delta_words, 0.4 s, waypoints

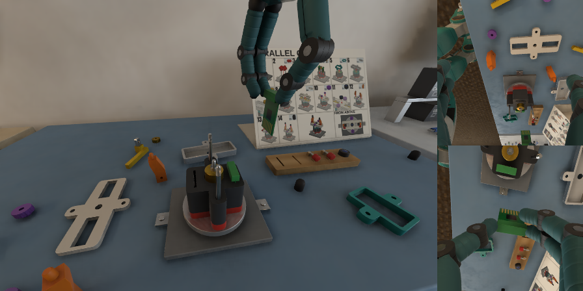R 67 39 210, 2 100 1, -41 -1 91, 27, tips 0 -23 145, 12 18 145, -12 25 147. L -288 26 102, 30 95 5, -9 -3 100, 126, tips 0 75 145, 12 -74 147, -12 -74 147. Base. Head -9 30. Camera 251, 0 51 86, 100 0 0

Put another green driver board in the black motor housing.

R left 80 down 9 near 29 tipaway 0 close 15t500505499i500501500m500491498 L right 0 B500500500 E501500
